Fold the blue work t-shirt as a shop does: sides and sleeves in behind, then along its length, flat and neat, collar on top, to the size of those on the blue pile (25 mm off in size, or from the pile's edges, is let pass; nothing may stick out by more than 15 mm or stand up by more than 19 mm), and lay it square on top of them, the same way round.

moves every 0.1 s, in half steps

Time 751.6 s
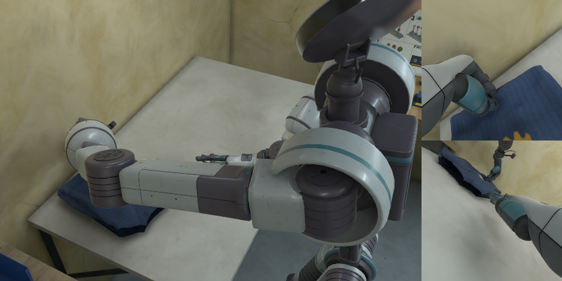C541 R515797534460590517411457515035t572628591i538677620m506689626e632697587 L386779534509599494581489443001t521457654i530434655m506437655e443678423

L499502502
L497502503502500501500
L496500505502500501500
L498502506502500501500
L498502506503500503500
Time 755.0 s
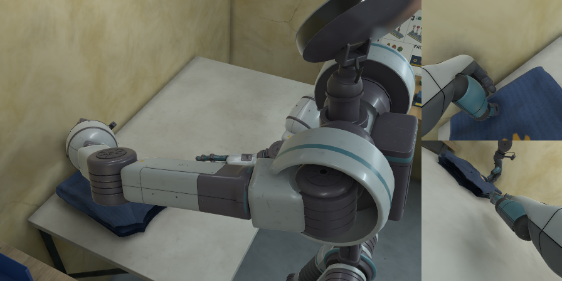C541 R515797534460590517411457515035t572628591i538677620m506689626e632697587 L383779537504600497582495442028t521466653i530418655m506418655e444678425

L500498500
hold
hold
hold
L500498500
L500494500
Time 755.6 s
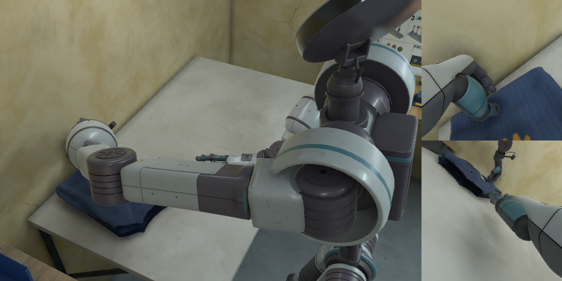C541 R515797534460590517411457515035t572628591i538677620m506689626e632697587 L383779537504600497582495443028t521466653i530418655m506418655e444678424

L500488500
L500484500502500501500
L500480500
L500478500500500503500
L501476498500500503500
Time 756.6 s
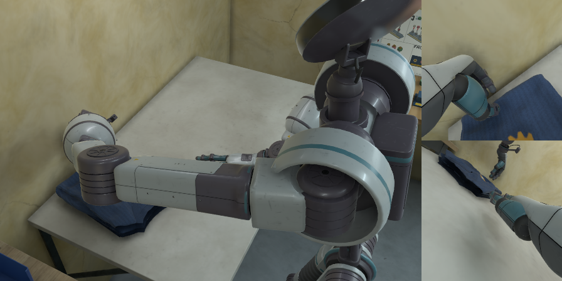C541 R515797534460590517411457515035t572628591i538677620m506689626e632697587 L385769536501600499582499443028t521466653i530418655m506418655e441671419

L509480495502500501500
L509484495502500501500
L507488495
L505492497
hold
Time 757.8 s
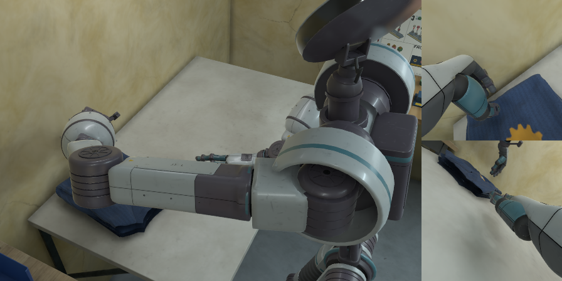C541 R515797534460590517411457515035t572628591i538677620m506689626e632697587 L387764533500600500582500443028t521466653i530418655m506418655e438666412

L521458450497504497500e486460442
L525456442498504496500e487456434
L527454437498504496500
L527458434497504495500
L527460434497504495500
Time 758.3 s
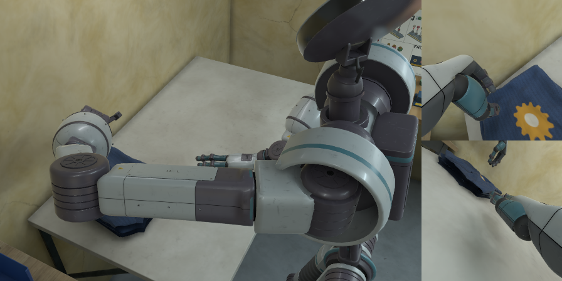C541 R515797534460590517411457515035t572628591i538677620m506689626e632697587 L394752518502600499580497440028t521466653i530418655m506418655e435657395

L527460434497504495500
L525464432495506496500e498464431
L525466432495508496500e500464432
L524466431497508495500e504466430
L525466430497508495500
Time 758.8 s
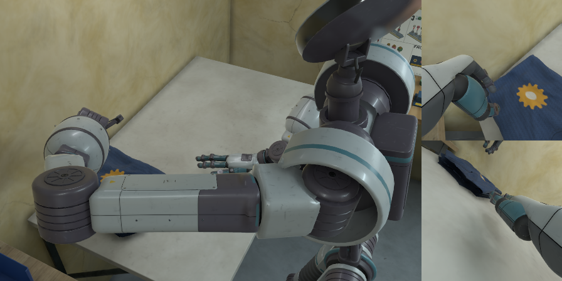C541 R515797534460590517411457515035t572628591i538677620m506689626e632697587 L401743501505600496576494436028t521466653i530418655m506418655e434649377

L524464428495508496500
L525470427495508496500
L525470427497508495500
L524470428497508495500e516476428
L524472428495508496500
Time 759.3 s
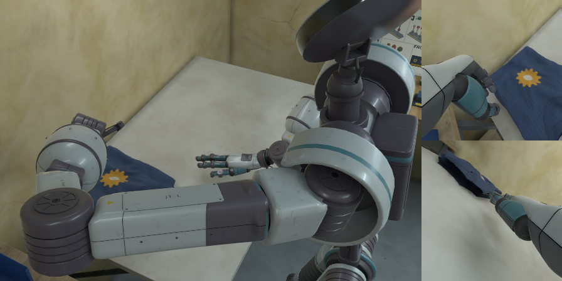C541 R515797534460590517411457515035t572628591i538677620m506689626e632697587 L407735483507600493572490431028t521466653i530418655m506418655e438643358

L522472427495508496500
L522474424497508495500
L523476423497508495500
L522478421495508496500e529486428
L520480423495508496500e531486432
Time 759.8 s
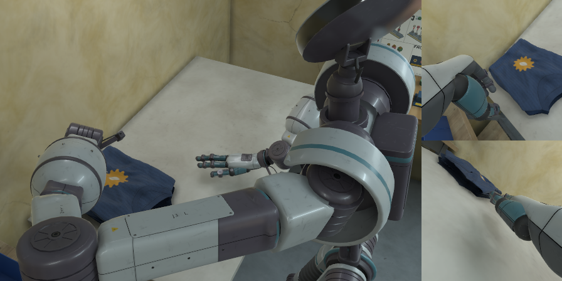C541 R515797534460590517411457515035t572628591i538677620m506689626e632697587 L413729464509599490566486426028t521466653i530418655m506418655e444640339

L519482430495508496500
L518486442495506496500
L512490455497504497500
L507494470
L503498484500502497500
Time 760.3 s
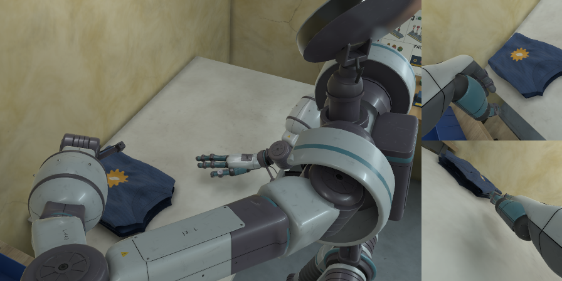C541 R515797534460590517411457515035t572628591i538677620m506689626e632697587 L416725450510599487563484424028t521466653i530418655m506418655e450639327

L501498496
L500500500498500499500
hold
hold
R494496495
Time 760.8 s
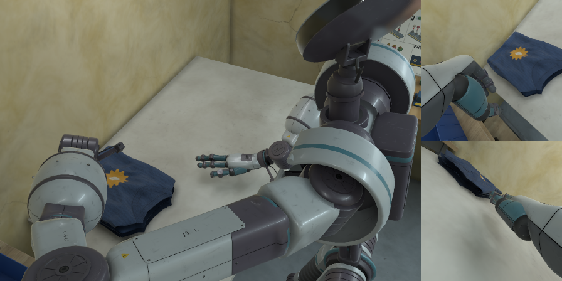C541 R515797534460590517411457515035t572628591i538677620m506689626e632697587 L417725449511598487562483424028t521466653i530418655m506418655e451639326

R486492491
R477484484499502502500
R468480479
R459476471
R453476469500502500500e463528498
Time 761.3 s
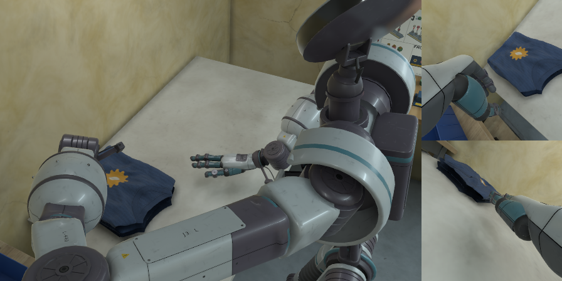C541 R509793530459590517411457516035t572628591i538677620m506689626e629701587 L417725449511598487562483424028t521466653i530418655m506418655e451639326

R450476466497504500500e457532495
R450482463497504500500e457538492
R450490463e455542488
R451496464500502500500
R449496465500502500500 L500498500
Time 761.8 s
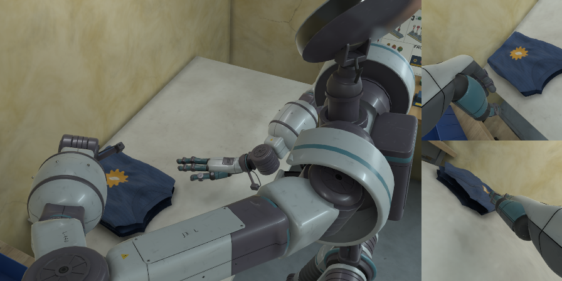C541 R496789521460590517412457519035t572628591i538677620m506689626e618711585 L417725449511598487562483424028t521466653i530418655m506418655e451640326

R448496462500504500500
R448496459
R450496460499502502500e447540479
R450498460e446538478
R450498460499502502500e444538476
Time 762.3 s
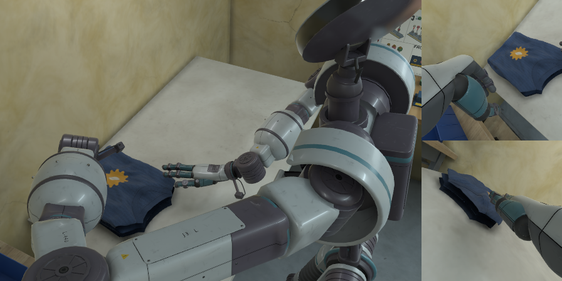C541 R483789512460590517412457521035t572628591i538677620m506689626e605721579 L417725449511598487562483424028t521466653i530418655m506418655e451640326

R448500459e444540471
R448498459500502500500e444536471
R448498459500502500500e445536469
R450498460500502500500e446534468
R448500462e445532466
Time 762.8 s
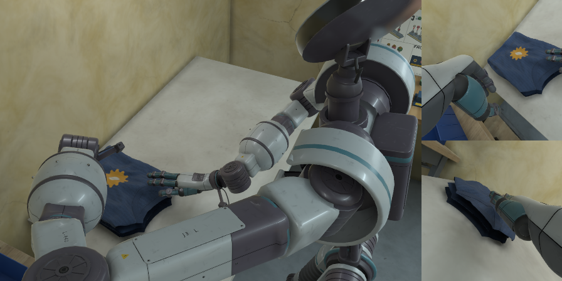C541 R471789502461590518412458523035t572628591i538677620m506689626e591731572 L417726449511598487562482424028t521466653i530418655m506418655e450640326

R446496462499502502500e445528466
R447500463499504502500e446526465
R447500463
R446498465500502500500
R444500464500502500500
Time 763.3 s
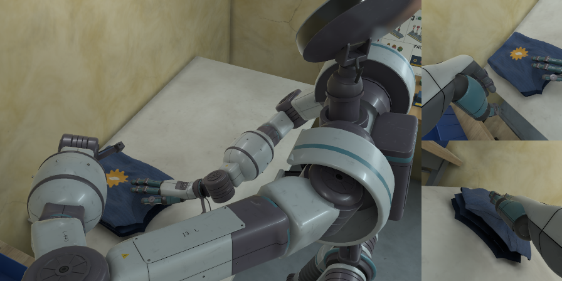C541 R457788492461590518413457525035t572628591i538677620m506689626e577737563 L417725449511598487562483424028t521466653i530418655m506418655e451639326

R437502463500502500500e438520459
R431504461500502500500e432518456
R430506462500504500500e434516455
R436510464498504499500e442516454
R448514472e454512461
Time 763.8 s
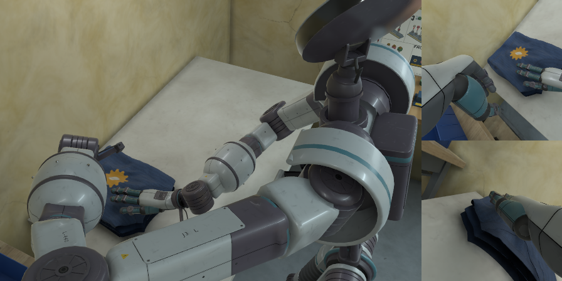C541 R441790483462591519413458528035t572628591i538677620m506689626e562742552 L416725449511598487562483424028t521466653i530418655m506418655e451640326

R463518482500502500500e469508469
R482526490
R493530496
R501534498
R502528501
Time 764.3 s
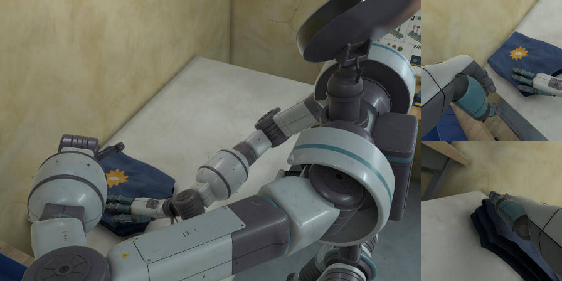C541 R436797481463591519414458529035t572628591i538677620m506689626e558744546 L417725449511598487562483424028t521466653i530418655m506418655e451639326

R500514500
R500506500
hold
hold
R500502500
R500506500
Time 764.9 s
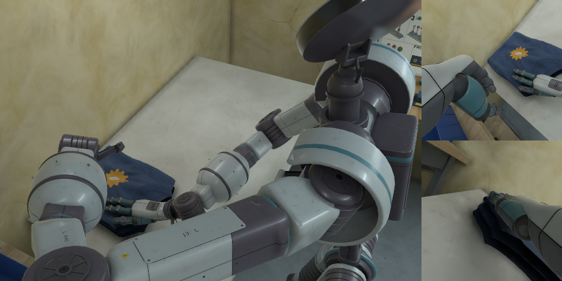C541 R436798481462591519414458528035t572628591i538677619m506689626e559745546 L417725449511598487562483424028t521466653i530418655m506418655e451639326

R500510500
R500512500
R500510500
R500510500
R500512500e496498502
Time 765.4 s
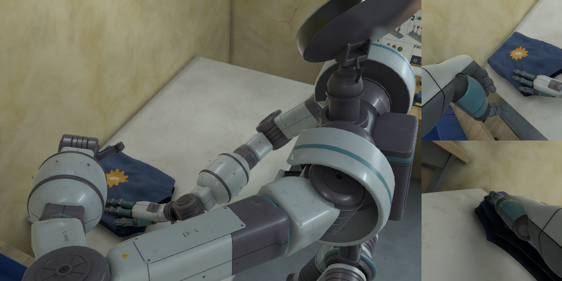C541 R436801481462590519414458529036t572628591i537678619m506690625e559746545 L417725449511598487562483424028t521466653i530418655m506418655e451639326

R500512500
R499514502m500499502
R499514502i501498503
R500516500t500500501i501497504
R500516500i501496505m500497504
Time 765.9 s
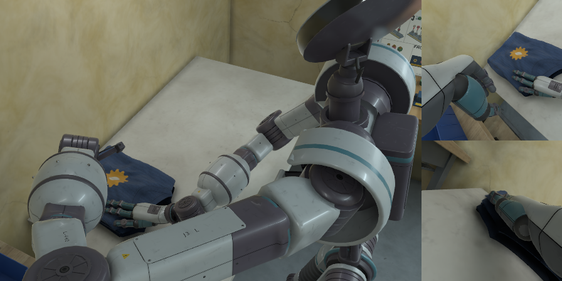C541 R436802480460590519415456528037t572629591i537680616m506692624e559746545 L417725449511598487562483424028t521466653i530418655m506418655e451640326

R499518502500500494500i501495505
R499500502501500496500i501494506m500496504
Rt502498502
R499500502500500494500i501494506m500496504
Ri501495505
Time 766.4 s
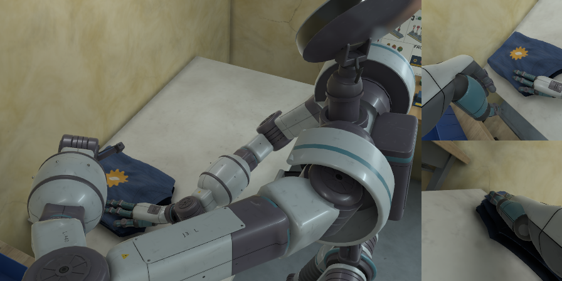C541 R435802480460589519415456529036t574628592i537677619m506689626e560746545 L417725449511598487562483424028t521466653i530418655m506418655e451640326

R502506501t500500501i501496505
Rt499500500 L500500500
hold
Rt498501500m500498502
R502500501501500493500i500496505
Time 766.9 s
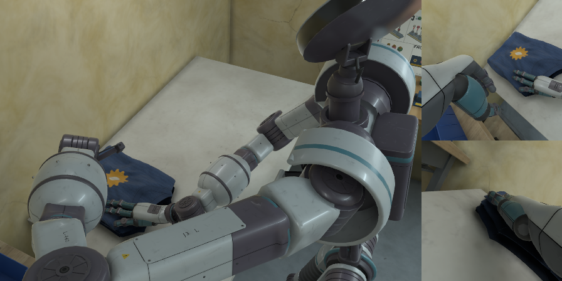C541 R435802480460589519415456529036t574627592i538677619m506689626e560746545 L417725449511598487562483424028t521466653i530418655m506418655e451640326

R502490501t498501500
R500476503t498501500
R499462502500500494500m500499501e488484514
R495458503t501500499m500501499
R486466507i500502498m500502498
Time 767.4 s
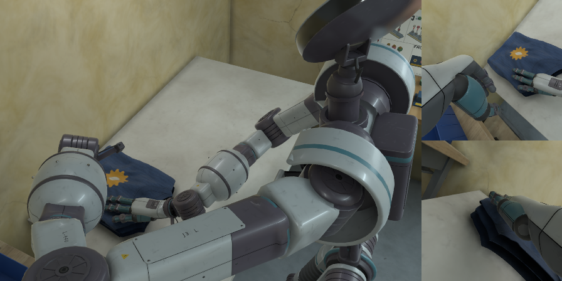C541 R435795481462591520414458528032t573628592i538674624m506688628e558744547 L417725449511598487562483424028t521466653i530418655m506418655e451639326

R468482513498500496500i500503496
R441488524t499500500e463482500
R427492530500500497500e456478497
R433496530i500501499e461480496
R453504518e474490494
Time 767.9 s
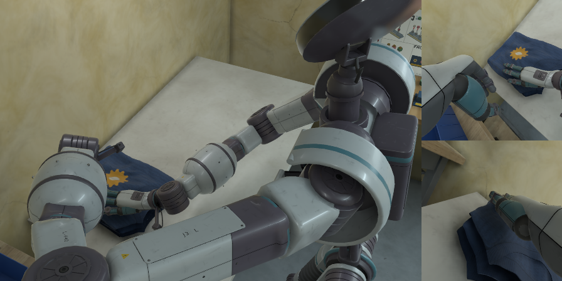C541 R422792486465592519413461529035t572628592i538677620m506689626e550740547 L416725449511598487562483424028t521466653i530418655m506418655e451639326

R479518509
R496530502
R500532500
R500522500
R501514498
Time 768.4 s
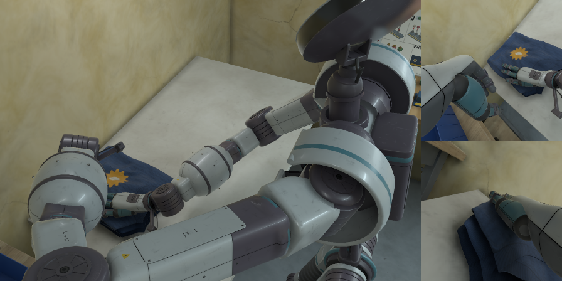C541 R419798488465592519413460529035t572628592i538677619m506689626e549741545 L417725449511598487562483424028t521466653i530418655m506418655e451640326

hold
Ri499500500
hold
R500502500498500499500
hold
R500500500
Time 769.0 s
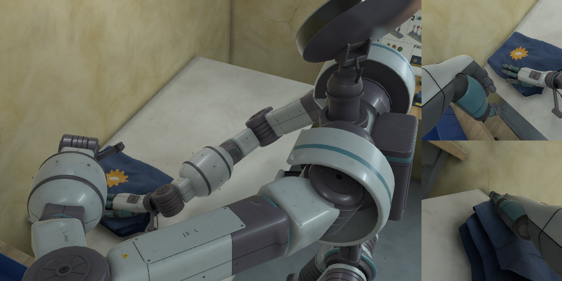C541 R420798487465592519413461529035t572628592i537678619m506689626e549741545 L417725449511598487562483424028t521466653i530418655m506418655e451640326

hold
Ri500499501
R500506500
R500510500
R500512500
R500510500
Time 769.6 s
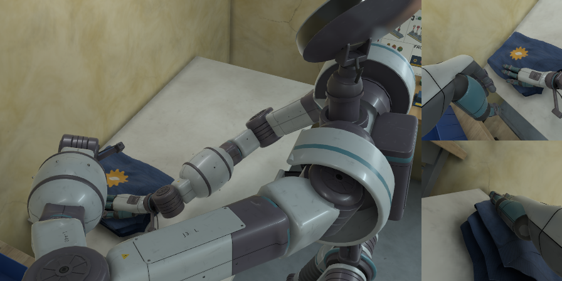C541 R420799487465592519413460529035t572628592i537678618m506690626e550742544 L417725449511598487562483424028t521466653i530418655m506418655e451640326

R500512500
R500514500
R500514500i500498502
R499514502i501498503e496498499
R500516503i501497504e494496500
